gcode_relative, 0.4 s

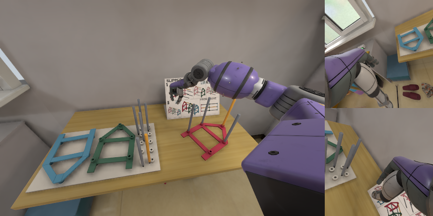R 530 -394 240, 4 1 -100, 99 14 4, 10, tips 15 28 125, 15 64 126, 6 43 75, -10 40 66. L 295 456 366, 0 0 -100, -100 0 0, 96, tips 15 12 123, 21 -106 124, 4 -106 125, -13 -107 122. Base. Head -34 38. Camera 139 -48 591, 65 -44 -62, -56 -83 0

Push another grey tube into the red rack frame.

T1 G91 G1 X44.4 Y80.3 Z18.5 A0.0 B0.2 C7.7 S10.5
